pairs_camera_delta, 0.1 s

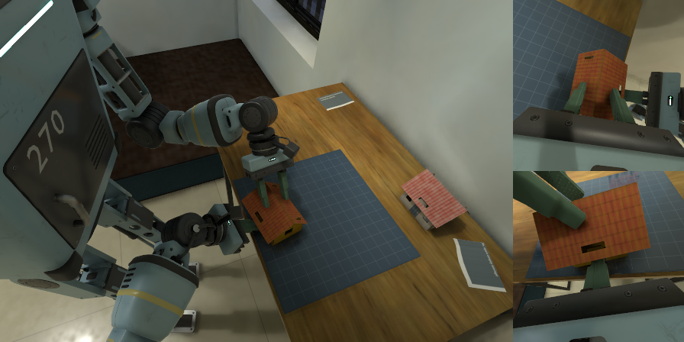R -2 140 684, 69 8 72, 47 70 -53, 0. L 46 67 651, 20 92 34, -88 32 -35, 44. Base. Camera 1416, 1 -61 -79

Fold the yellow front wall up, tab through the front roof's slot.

R: position x=+1 y=+0 z=+0 | L: position x=+2 y=+2 z=+5 rotation rx=+0.1 ry=-0.5 rz=+0.4 grip=-1 | base forward=+0 left=+0 turn_left=+0.0
